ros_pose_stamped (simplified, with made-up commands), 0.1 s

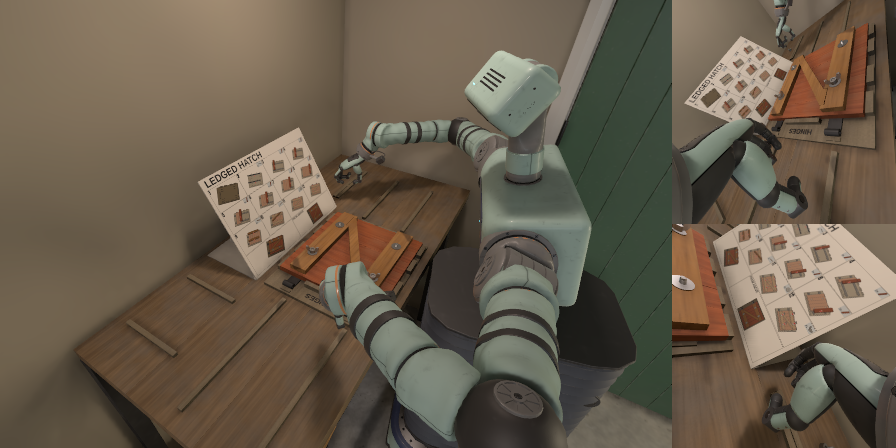R 525 -333 79, -1 1 -100, 95 31 -1, 17, tips 14 19 90, 14 60 91, 5 37 62. L 394 252 122, 0 0 -100, -64 77 0, 27, tips 13 -12 91, 13 -67 91, 6 -37 62. Base. Camera 250 709 713, 23 -76 -60, -95 -30 1
right_pose: {position: {x: 0.5254, y: -0.3325, z: 0.0794}, orientation: {x: -0.589, y: -0.808, z: 0.000, w: 0.005}}
right_gripper: {position: 0.0168}
right_thumb: {thumb_x: 0.0143, thumb_y: 0.0189, thumb_z: 0.0902}
right_index: {index_x: 0.0139, index_y: 0.0599, index_z: 0.0914}
right_middle: {middle_x: 0.0054, middle_y: 0.0367, middle_z: 0.0625}
left_pose: {position: {x: 0.3936, y: 0.2517, z: 0.1221}, orientation: {x: 0.339, y: -0.941, z: 0.000, w: 0.000}}
left_gripper: {position: 0.0271}
left_thumb: {thumb_x: 0.0130, thumb_y: -0.0121, thumb_z: 0.0908}
left_index: {index_x: 0.0130, index_y: -0.0669, index_z: 0.0914}
left_middle: {middle_x: 0.0056, middle_y: -0.0367, middle_z: 0.0624}
base: {forward: 0.0000, left: 0.0000, turn_left: 0.000}

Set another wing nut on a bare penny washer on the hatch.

right_pose: {position: {x: 0.5483, y: -0.3789, z: 0.0768}, orientation: {x: -0.578, y: -0.816, z: 0.003, w: 0.001}}
right_gripper: {position: 0.0169}
right_thumb: {thumb_x: 0.0145, thumb_y: 0.0188, thumb_z: 0.0903}
right_index: {index_x: 0.0137, index_y: 0.0602, index_z: 0.0917}
right_middle: {middle_x: 0.0054, middle_y: 0.0367, middle_z: 0.0626}
left_pose: {position: {x: 0.3935, y: 0.2521, z: 0.1220}, orientation: {x: 0.339, y: -0.941, z: 0.000, w: 0.000}}
left_gripper: {position: 0.0270}
left_thumb: {thumb_x: 0.0138, thumb_y: -0.0122, thumb_z: 0.0910}
left_index: {index_x: 0.0134, index_y: -0.0674, index_z: 0.0911}
left_middle: {middle_x: 0.0056, middle_y: -0.0367, middle_z: 0.0625}
base: {forward: -0.0001, left: 0.0000, turn_left: 0.000}
